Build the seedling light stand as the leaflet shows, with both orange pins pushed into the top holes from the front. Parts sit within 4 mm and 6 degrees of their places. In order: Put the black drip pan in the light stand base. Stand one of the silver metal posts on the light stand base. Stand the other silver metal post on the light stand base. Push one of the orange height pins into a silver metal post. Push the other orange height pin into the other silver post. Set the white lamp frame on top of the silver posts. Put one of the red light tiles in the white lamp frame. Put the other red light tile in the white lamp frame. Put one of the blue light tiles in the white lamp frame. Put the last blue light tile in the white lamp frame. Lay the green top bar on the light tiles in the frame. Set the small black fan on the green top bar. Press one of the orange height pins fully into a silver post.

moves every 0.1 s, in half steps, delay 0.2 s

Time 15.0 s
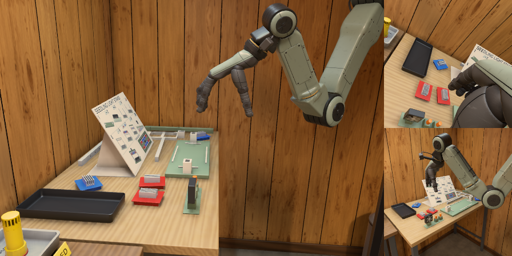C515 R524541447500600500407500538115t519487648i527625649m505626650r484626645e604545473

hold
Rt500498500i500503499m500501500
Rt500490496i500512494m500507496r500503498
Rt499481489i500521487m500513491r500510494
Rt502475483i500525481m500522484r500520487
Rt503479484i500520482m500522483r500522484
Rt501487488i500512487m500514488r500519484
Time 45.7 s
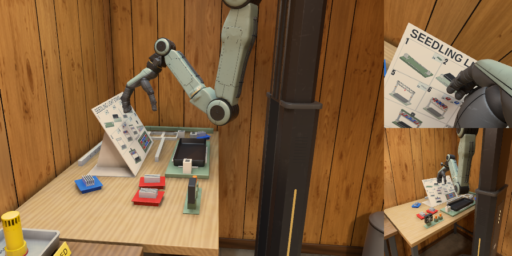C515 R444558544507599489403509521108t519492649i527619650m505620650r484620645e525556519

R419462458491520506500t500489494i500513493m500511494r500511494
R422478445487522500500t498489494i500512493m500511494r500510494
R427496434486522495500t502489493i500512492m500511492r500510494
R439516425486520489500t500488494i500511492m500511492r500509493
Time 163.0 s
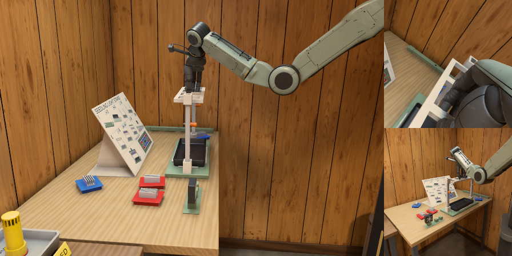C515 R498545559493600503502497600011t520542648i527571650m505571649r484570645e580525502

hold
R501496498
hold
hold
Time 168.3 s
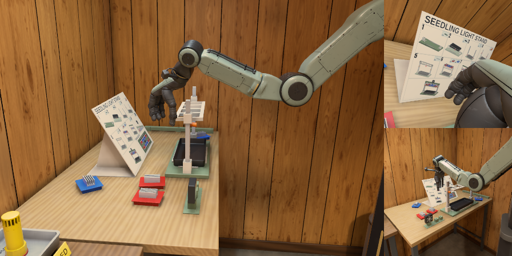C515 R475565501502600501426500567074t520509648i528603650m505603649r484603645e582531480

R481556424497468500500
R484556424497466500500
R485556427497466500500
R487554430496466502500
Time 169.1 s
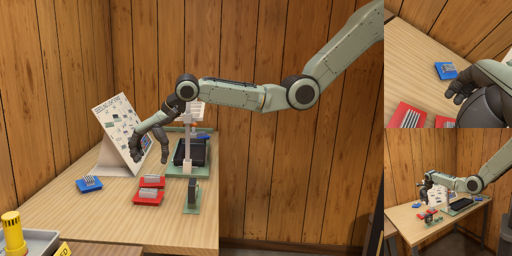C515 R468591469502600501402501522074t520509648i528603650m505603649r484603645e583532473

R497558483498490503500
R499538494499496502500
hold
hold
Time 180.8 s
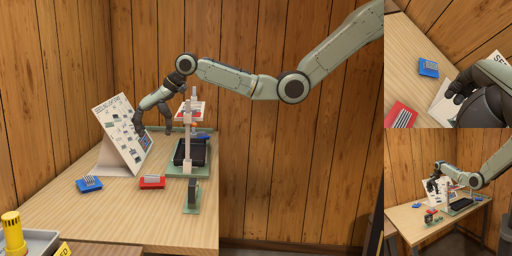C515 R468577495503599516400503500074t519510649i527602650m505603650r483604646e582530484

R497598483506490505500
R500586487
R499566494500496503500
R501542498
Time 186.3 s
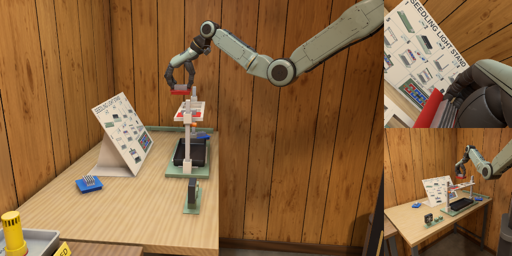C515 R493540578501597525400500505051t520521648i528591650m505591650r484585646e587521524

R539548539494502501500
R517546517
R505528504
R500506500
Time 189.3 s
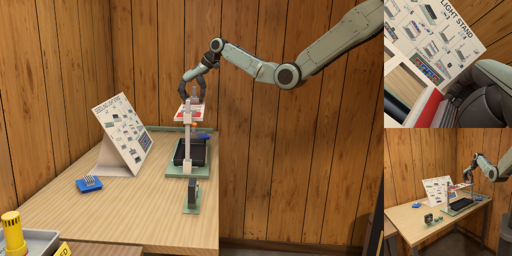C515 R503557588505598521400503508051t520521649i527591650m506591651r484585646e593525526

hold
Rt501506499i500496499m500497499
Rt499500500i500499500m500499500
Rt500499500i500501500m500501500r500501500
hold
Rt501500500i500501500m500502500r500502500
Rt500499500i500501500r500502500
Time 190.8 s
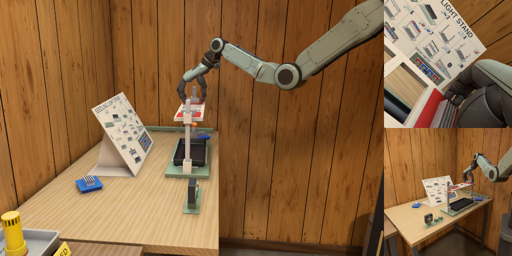C515 R503557588505598521400503508068t520513649i527599650m505599650r483600646e594525526

R503442500500504500500t500497500i500503500m500503500r500503500
R510426500498510499500
R524432501500520500500i500503500
R543454499500530503500
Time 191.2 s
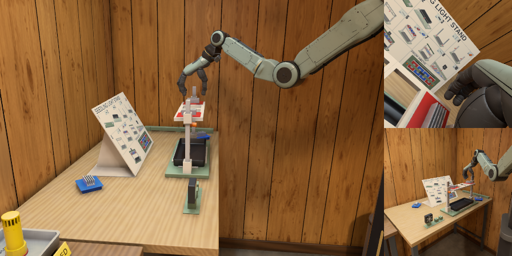C515 R504546588506598521401503512072t520511649i527601650m505602650r483602646e592522527

R557480497499534504500
R564504498499534504500
R568526498498536503500
R573540499498534503500
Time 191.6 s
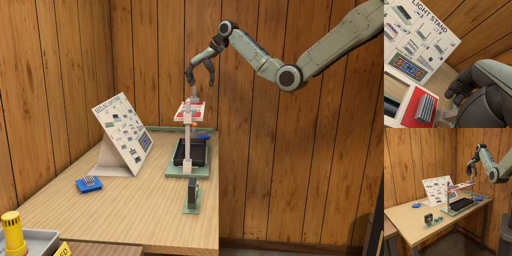C515 R516540588507598519406500535074t520510649i527602650m505602650r483603646e597529524

R567536500498530503500
R552520501499522502500
R530508500498514499500
R512502501498506499500
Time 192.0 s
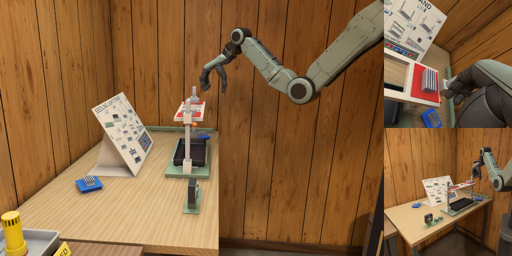C515 R528546587508598516416498554074t520510649i527602650m505602650r483603646e604536519

R502502501
hold
hold
B501500501
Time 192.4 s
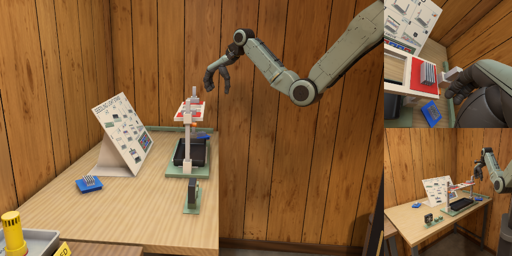C515 R531547587508598515418498557074t520510649i527602650m505602650r483603646e606538518

B503500505
B505500512
B508500518
B511500524
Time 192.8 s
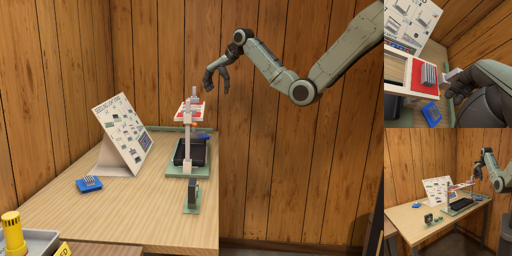C515 R529546586508598515417498556074t520510649i527602650m505602650r483603646e605538518

R498500499 B514500529
B516501535
R498500499 B519501540
B521501544
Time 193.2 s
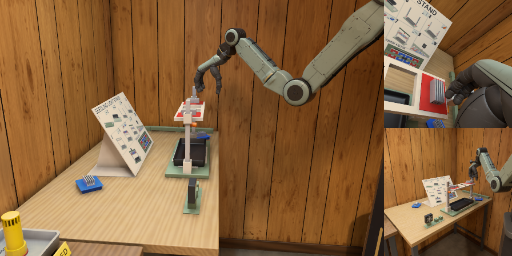C515 R516546580507598516413498549074t520510649i527602650m505602650r483603646e598538519

B523501548
B525501553
B527501556
R498500499 B529502559
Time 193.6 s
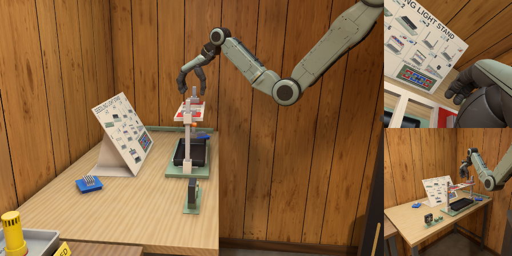C515 R497546568505598517406498535074t520510649i527602650m505602650r483603646e587538520

B530502563
R498502499 B531502564
B532502564
B532502566
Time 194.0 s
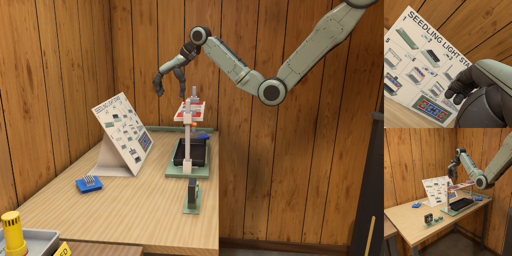C515 R474546548501598517401498517074t520510649i527602650m505602650r483603646e572538518

B532502568
B533502568
B533502568
B532502567
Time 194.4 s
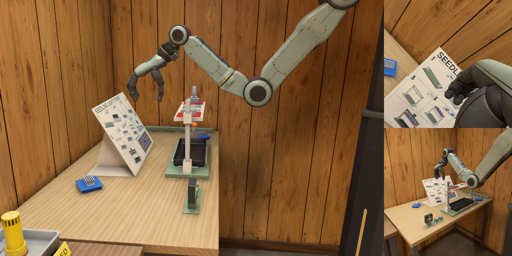C515 R454546522498598517400498496074t520510649i527602650m505602650r483603646e556538513

B531502565
B531502563
B530502562
B528502559
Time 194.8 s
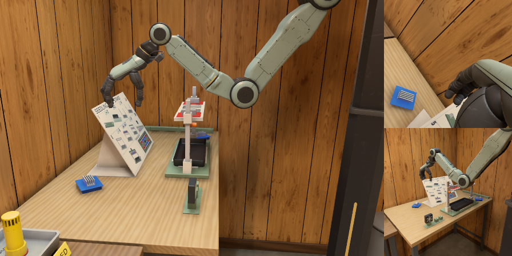C515 R441547493494598516403498475074t520510649i527602650m505602650r483603646e543538504

B527502555
B525502551
B523502546
B521501542
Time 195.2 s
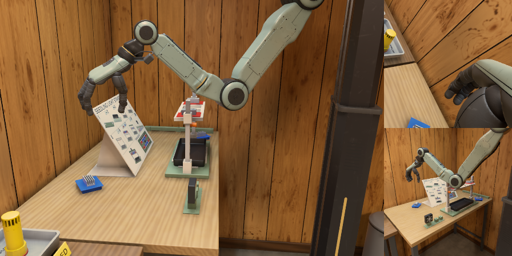C515 R434547466491598515409499459074t520510649i527602650m505602650r483603646e532538495

B519501537
R500498503 B516501534
B513501529
B511501523
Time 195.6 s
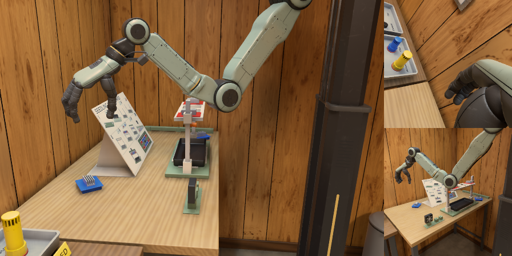C515 R432547447490598514415499448074t520510649i527602650m505602650r483603646e526538488

B508501517
R499500502 B505501511
B502501506
hold
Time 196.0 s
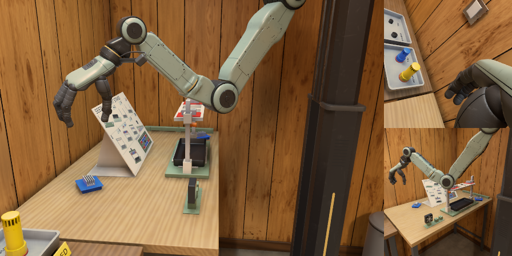C515 R432547439489598514417498444074t520510649i527602650m505602650r483603646e523538485

hold
R497510510500508500500 B500500500
R489524522497518500500
R483538537497526500500
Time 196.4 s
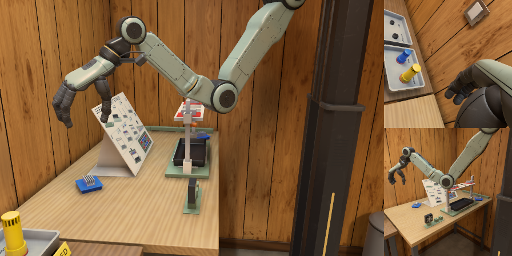C515 R431547439489598514416498445074t520510649i527602650m505602650r483603646e524538485

R479544549497532500500
R477546558496534502500
R476546559498536503500
R478540553499536502500
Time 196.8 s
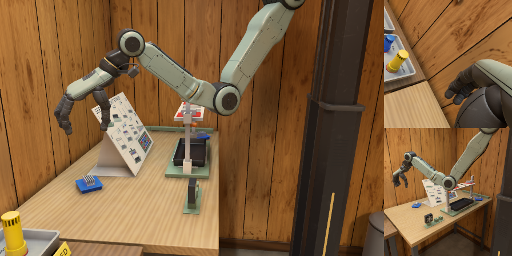C515 R427557449492599513406497466074t520510649i527602650m505602650r483603646e527541489

R481534543498536499500
R482528534498534499500
R485524531497534500500
R485526531497536500500
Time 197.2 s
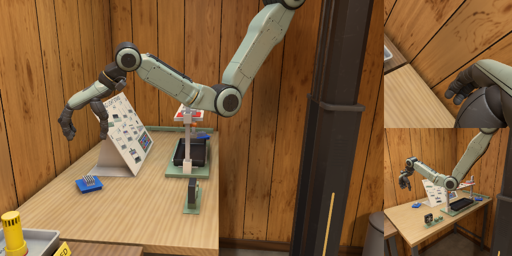C515 R423565460496599513400497493074t520510649i527602650m505602650r483603646e527542491

R485528531497536498500
R484530535497534498500
R481534539497534500500
R480538545499536502500
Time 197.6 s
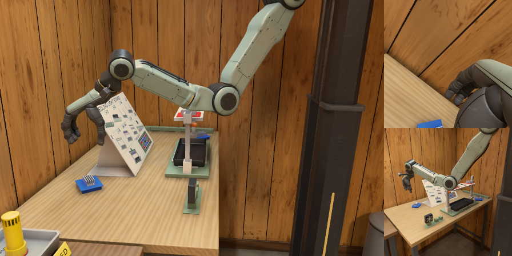C515 R420571467501599510402498520074t520510649i527602650m505602650r483603646e525541491

R478540546497536500500
R481540543496534502500
R482540541498534503500
R485538537498534503500
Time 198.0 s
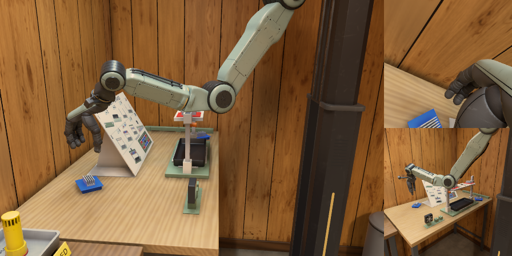C515 R415580476502600507411499546074t520510649i527602650m505602650r483603646e522539492

R489534529495534504500
R491532523495536504500
R491534518496536502500
R493546517496532502500
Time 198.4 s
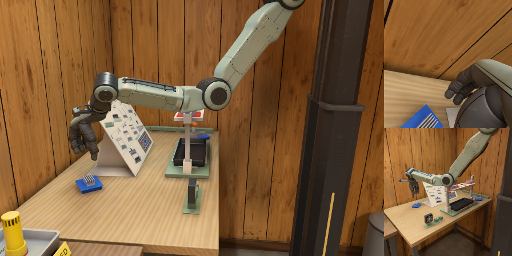C515 R412588483502600503427499569074t520510649i527602650m505602650r483603646e518536492

R495560514496528502500
R496558509498520503500
R498546503499510502500
R502528501
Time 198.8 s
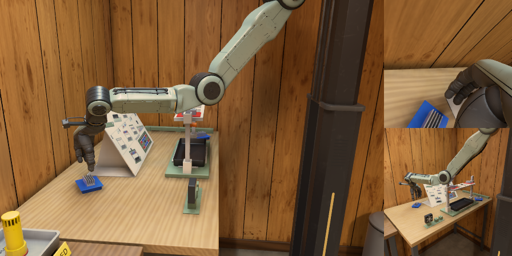C515 R411600486500600500443500582074t520510649i527602650m505602650r483603646e512532491

hold
hold
hold
R500518500502502501500
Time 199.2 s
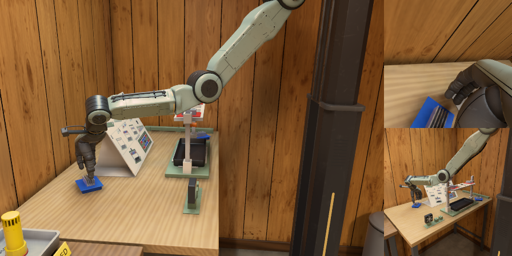C515 R411603486500600500444500583074t520510649i527602650m505602650r483603646e512531490

R499536502
R499540502
R499534502
R500520500499500502500
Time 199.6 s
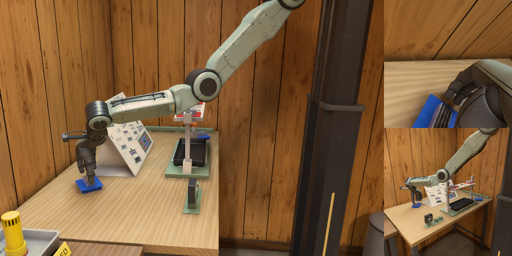C515 R411609486500600501445500584074t520510649i527602650m505602650r483603646e510529490

hold
hold
Rt500502500i500498500m500498500r500498500
Rt500506500i500495500m500495500r500495500
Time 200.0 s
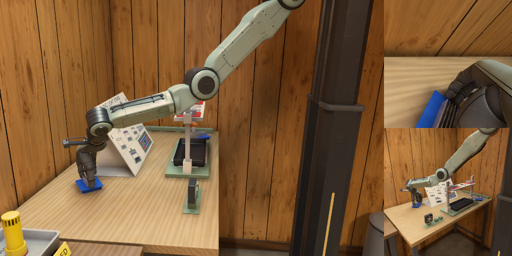C515 R411612486499600500445500584074t520510649i527602650m505602650r483603646e509528490

Rt500509500i500491500m500492500r500492500
Rt500511500i500490500m500490500r500490500
Rt500511500i500489500m500489500r500489500
Rt499500500i500499500m500499500r500494500
Rt500504499i500498499m500501499
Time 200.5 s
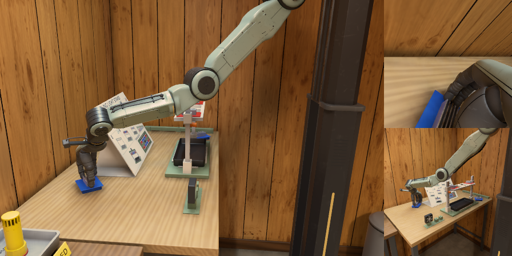C515 R411612486499600500445500584055t520519649i527593650m505593650r483593646e509528490

Rt500510498i500496499m500500499
Rt501512498i500494499m500498499
Rt501512499i500492500m500495500r500499500
Rm500494500r500497500
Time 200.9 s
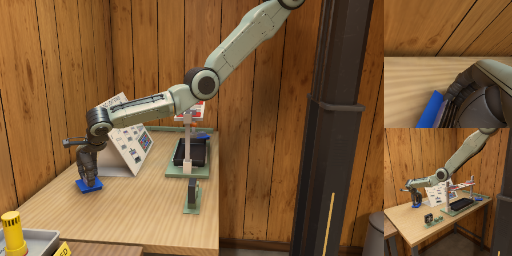C515 R411612486500600500445500584053t519521648i527592650m505593649r483589646e509528490

Ri499491499
Rm500495499
R500496500t501512498
R500480500
R503464500
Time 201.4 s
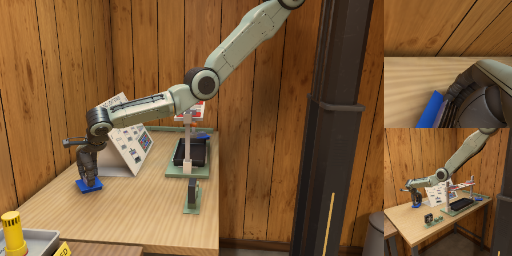C515 R411612486499600500445500584052t520521649i527591650m505591650r484586646e509528490

R511450498500496500500
R518444496500492500500
R525444493498490499500
R536452489498486499500
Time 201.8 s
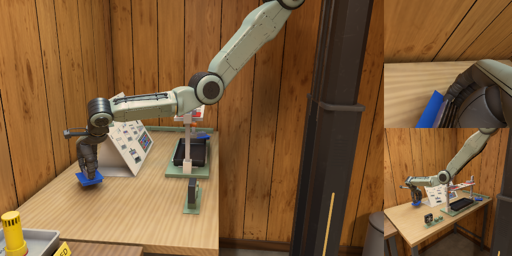C515 R413602486499600500443499582052t520521649i527591650m505591650r484586646e515534491

R545458486500482500500
R552460486500478500500
R562462484497476500500
R571464478497474500500
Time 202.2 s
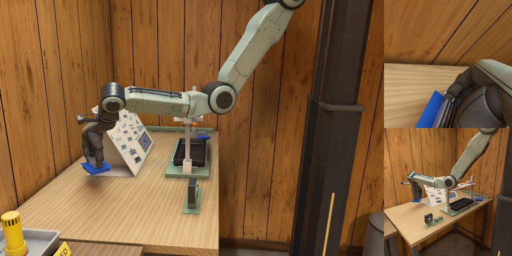C515 R422591483499600499432500574052t520521649i527591650m505591650r484586646e527543494

R579464474500472500500
R586464471502470501500
R590466472500472500500
R591466471500472500500
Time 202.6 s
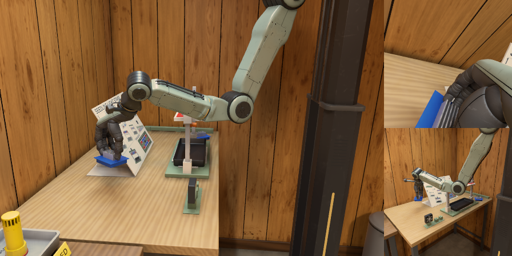C515 R439583477498600498418499558052t520521649i527591650m505591650r484586646e544551498

R591466471500474497500
R591468471501474496500
R591468471501474496500
R591468471501476496500
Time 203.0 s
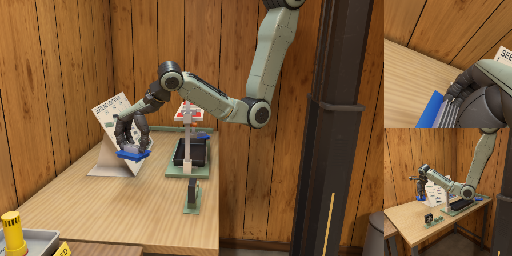C515 R460575471498600498408499540052t520521649i527591650m505591650r484586646e558555502

R593468472501474496500
R593468472502472497500
R587466473501474498500
R583466475501474498500
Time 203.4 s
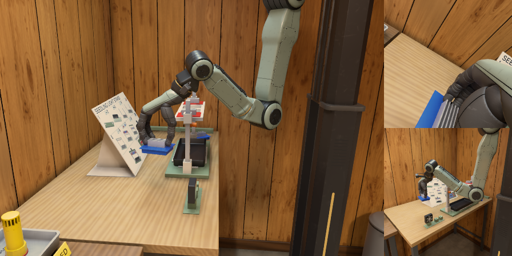C515 R480568465499600499402499521052t520521649i527591650m505591650r484586646e569557507

R569470477500478497500
R550476482500484497500
R527486490500490497500
hold
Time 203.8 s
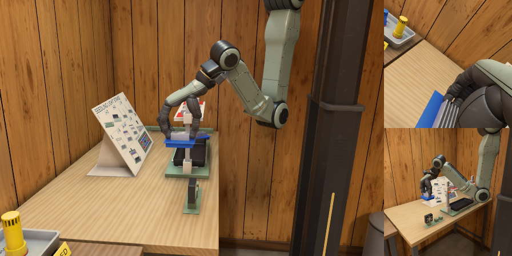C515 R496561460499600500400499505052t520521649i527591650m505591650r484586646e574557510

hold
hold
hold
hold
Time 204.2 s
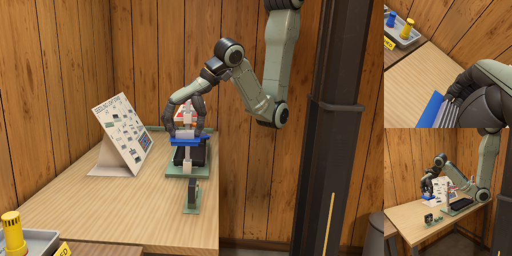C515 R497560460500600500400500503052t520521649i527591650m505591650r484586646e574557510

B500500499
B497500495
B492500489
B487500482
B483500476
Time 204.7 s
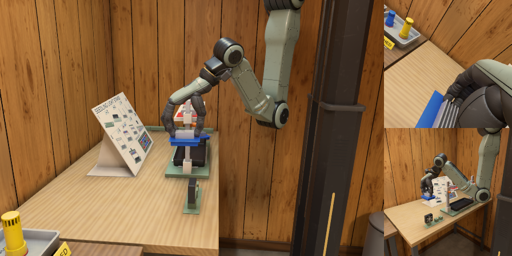C515 R497561461501600500400501505052t520521649i527591650m505591650r484586646e576557510

B479501469
B475501462
B471501458
R502498501 B467501454
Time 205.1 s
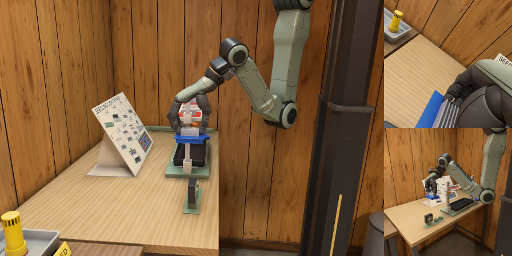C515 R502560469500600499401500514052t520521649i527591650m505591650r484586646e585557511

B464502448
B462502443
R500500500 B459502441
B457502438
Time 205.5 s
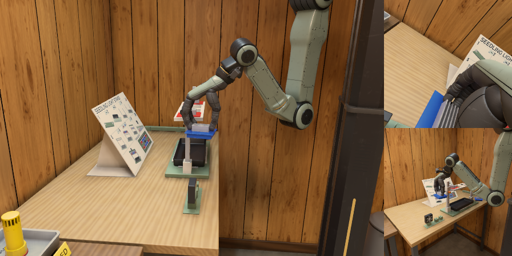C515 R512560482500600499405500530052t520521649i527591650m505591650r484586646e601557510

B455503434
B455503433
B455503434
B455503435
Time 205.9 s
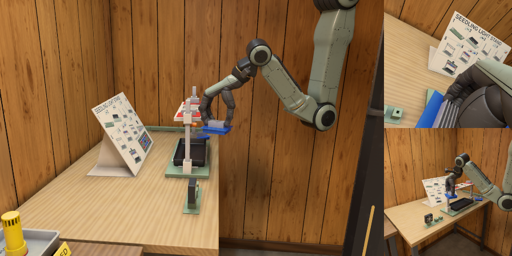C515 R528560495500600499412500548052t520521649i527591650m505591650r484586646e620557505

B454503435
B455503436
B457503437
B459503441
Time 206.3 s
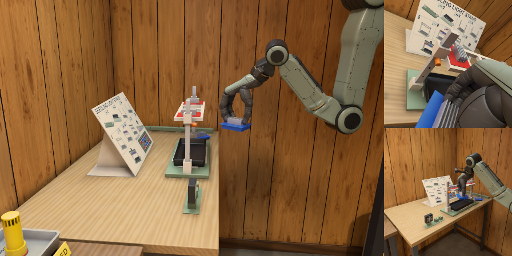C515 R546560505500600499424500565052t520521649i527591650m505591650r484586646e638557496

B461503445
B464502449
B468502454
B471502458
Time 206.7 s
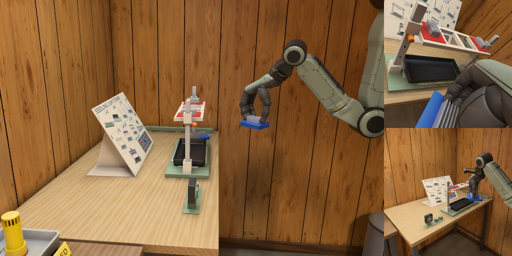C515 R563560511500600499437500577052t520521649i527591650m505591650r484586646e652557485

B475502463
B479501471
B483501477
R498500499 B488501482
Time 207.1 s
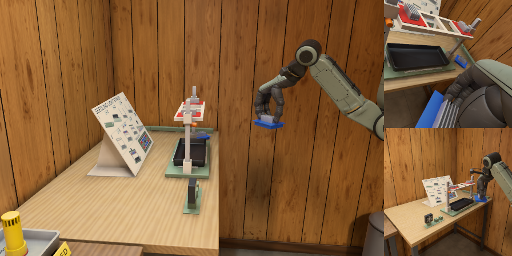C515 R575560513500600499446500584052t520521649i527591650m505591650r484586646e660557477

R498500499 B492501487
hold
B503501497
B511501498
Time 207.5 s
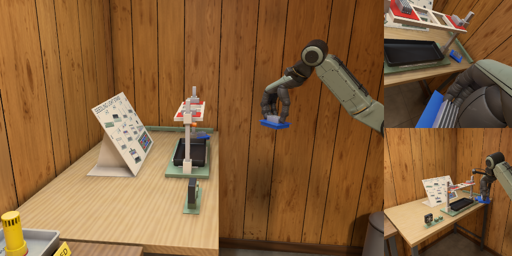C515 R578560512500600500449500586052t520521649i527591650m505591650r484586646e662557473

B519501496
B526501494
B533500491
B539500491
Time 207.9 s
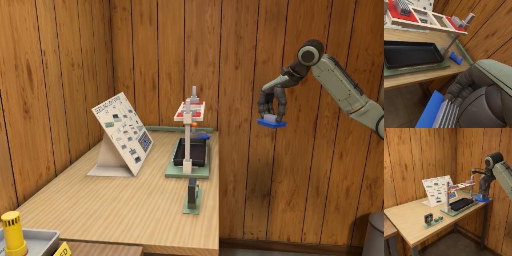C515 R574560518500600500448500586052t520521649i527591650m505591650r484586646e659557480

B545500493
B550500493
B555499493
B558499493
